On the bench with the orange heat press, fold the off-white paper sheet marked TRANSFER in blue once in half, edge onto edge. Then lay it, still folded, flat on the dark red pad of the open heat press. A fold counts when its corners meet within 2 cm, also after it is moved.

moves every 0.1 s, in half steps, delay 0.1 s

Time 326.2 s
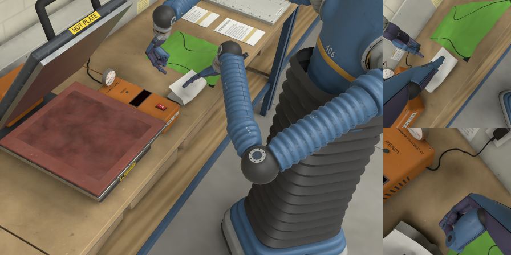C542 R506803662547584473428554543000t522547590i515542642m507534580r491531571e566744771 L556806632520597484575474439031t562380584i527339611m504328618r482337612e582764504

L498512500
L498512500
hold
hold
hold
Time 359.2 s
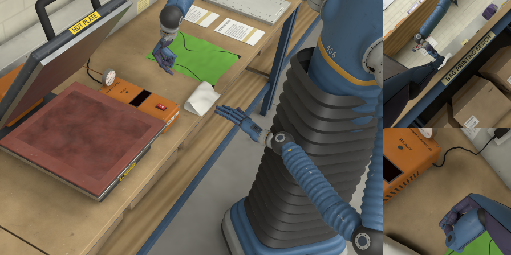C542 R513801658547584472428555543000t522547590i515542642m507534580r491531571e560713771 L580838613452579538562561450031t562380584i527339611m504328617r482337612e671802469

Lt529541524i498521519m501517514r501529522
Lt519580546i498531524m502537523r505595523
Lt477610553i498533520m502549520r509625477
Lt428610533i499527513m501543511r509596440
Lt438566513i499519507m500524502r505538438
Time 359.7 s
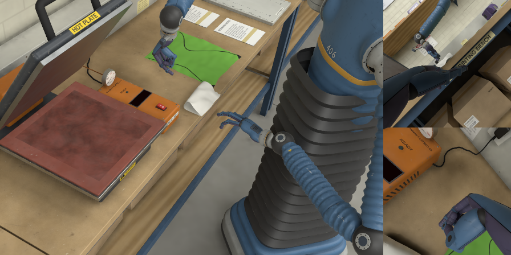C542 R513801658547584472428555543000t522547590i515542642m507534580r491531571e560713771 L580838613452580538562561450072t584454629i525370635m506364640r487432634e671802469

Lt460534497m500509500r501504471
Lt487512496r500499490
hold
R513504493 L502490500t497494501i500504500m500504500
R533520483501500504500 L502478502500500502500t499490502i500507500m500507500
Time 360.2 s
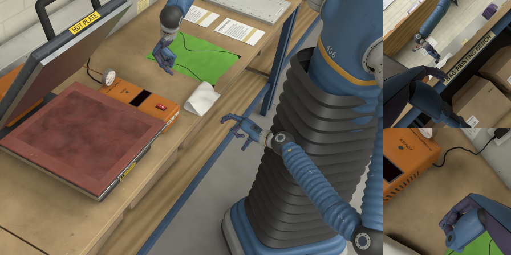C542 R513801658547584472428555543000t522547590i515542642m507534580r491531571e560713771 L580838613452580538562561450116t516526639i524389642m506389642r491469571e670802469

R548532476503500505500e490508490 L503468504503498504500t499489502i500510500m500510500
R556536474e487510484 L503464505503496504500t500492502i500510500m500511500
R555536472503500504500 L503464505503496504500t500493502i500511500m500511500
R554536474 L503462504503496504500t500490500i500511500m500511500
R548528476501500504500 L505464503i500511500m500511500
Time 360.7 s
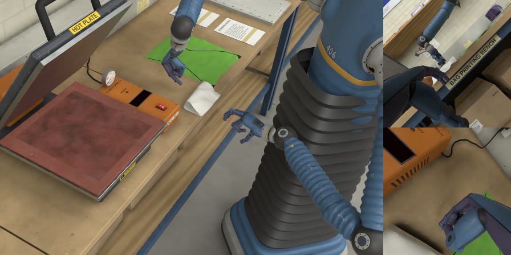C542 R526811652544586474426551544000t522547590i515542642m507534580r491531571e557717768 L580830614450578538562563453092t515511643i524404642m506404642r491469571e670803470

R541516479 L505464505503496504500i500510500m500511500
R531504483 L503466505t500496500i500510500m500511500
R526498486 L501466506503496504500t500494499i500511500m500511500e489504504
R520498488 L497468507t500491499i500505500m500505500e485504507
R518498488 L492472510503498504500t500493501i500505500m500505500e486508511
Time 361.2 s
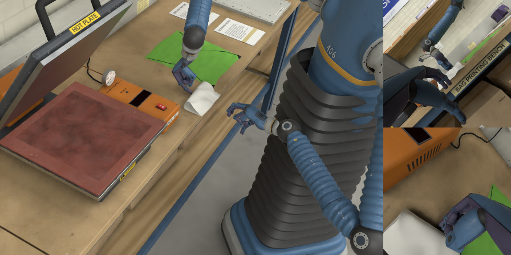C542 R534814647543587474425550544000t522547590i515542642m507534580r491531571e555719766 L580821616447575538562566456066t515502643i524421642m506422642r491469571e669804471

R518496490 L488476511503498505500i500503500e486510513
R516496490 L484482513503500505500t500495501
R516496490 L482486514503500505500t500495500
R516496490 L482488512503500505500t500500499
R516498490 L482490512t500495501i500503500m500503499r500500499
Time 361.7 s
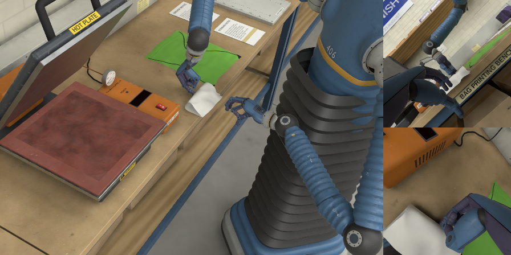C542 R538814645543587474425550544000t522547590i515542642m507534580r491531571e554719765 L576816619444573539560569458055t515495644i524425642m506425642r491469571e666806474

R516498490 L480490512503500504500t500499500i500501500m501500500r499500500
R515496493 L486490511503500504500i500499500r500500501
L495494505t500501500i500498500r500500501
Li500499500m500499500
hold
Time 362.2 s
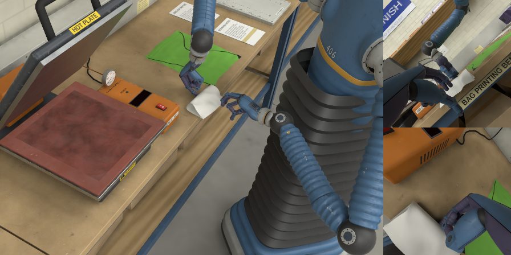C542 R541814644543587474425550544000t522547590i515542642m507534580r491531571e553720764 L572815622442570541558571460053t515492644i524425642m507425642r491469571e663808478

hold
L498502500509500512500m500501500
L494506501517500525500t500499500i500501500e585542535
L496508501520502528500t500497501i500502500m500502500r500500499e602548548
L496508501518502529500t500499500i500501500e603550560
L494508501517502525500t500498500i500501500e596550570
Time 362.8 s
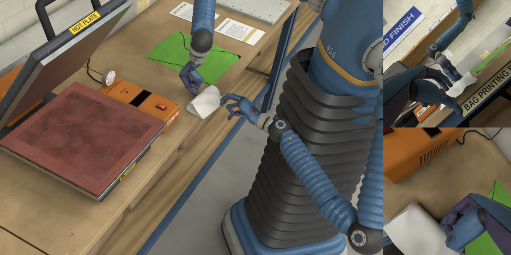C542 R541814644543586474425550544000t522547590i515542642m507534580r491531571e553720764 L570815623434558548547582467051t515492644i524426642m507426642r491469571e676815483

L496508501512502518500t500501499m500499500e582544571
L496508499509500514500m500499500e549526547
L495506503512500516500t500499500m500501500e508510519
L487504507512502518500t500499500
L482502510512502520500t500499500i500501500
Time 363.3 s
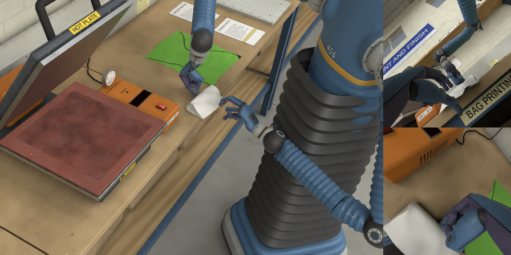C542 R541814644543587474425550544000t522547590i515542642m507534580r491531571e553720763 L568817624425538555530593478049t515490644i524427642m507427642r491469570e689822494

L478500511511502514500t500497501i500502500e429490484
L479500515508502509500t500493501i500504499m500503499r500499498
L479498515504500507500t499500500i499500500m499500500r500500501
L479496515504500507500t500497500i500501500m500502500r500500499
R502496498 L476498513505500505500t500502500m500500501r500501501
